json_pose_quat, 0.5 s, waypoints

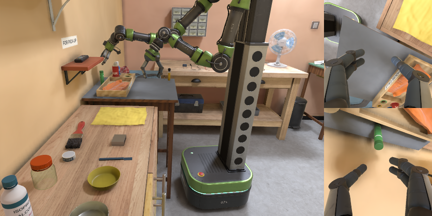R 827 -184 1006, 54 15 -83, -27 96 -1, 50, tips 0 -34 146, 12 33 147, -12 32 146. L 500 101 973, 0 0 -100, 98 22 0, 59, tips 0 39 145, 12 -38 146, -12 -38 146. Base. Camera 596 1344 1280, -12 -92 -38, -99 12 2
{"right": {"position": [0.827, -0.184, 1.006], "rotation": [0.292, -0.133, 0.946, 0.037], "gripper": 0.050, "thumb": [0.000, -0.034, 0.146], "index": [0.012, 0.033, 0.147], "middle": [-0.012, 0.032, 0.146]}, "left": {"position": [0.500, 0.101, 0.973], "rotation": [0.000, -0.625, -0.780, 0.000], "gripper": 0.059, "thumb": [0.000, 0.039, 0.145], "index": [0.012, -0.038, 0.146], "middle": [-0.012, -0.038, 0.146]}, "base": [0.000, 0.000, 0.000]}

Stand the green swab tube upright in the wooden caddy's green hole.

{"right": {"position": [0.828, -0.182, 0.974], "rotation": [0.299, -0.124, 0.945, 0.039], "index": [0.012, 0.033, 0.146]}, "left": {"gripper": 0.060, "index": [0.012, -0.038, 0.147], "middle": [-0.012, -0.038, 0.147]}}
